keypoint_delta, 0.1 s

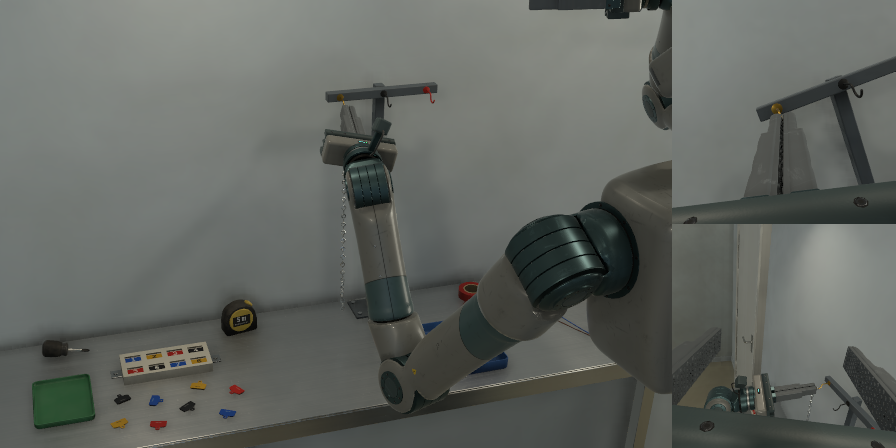R 333 393 1632, -99 7 8, 8 4 100, 128. L 33 659 1763, -13 -13 98, 97 20 15, 1. Camera 1160, 1 45 89, 100 -2 0

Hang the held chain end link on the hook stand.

R500500500500500500500500500 L500503499496499500505501501
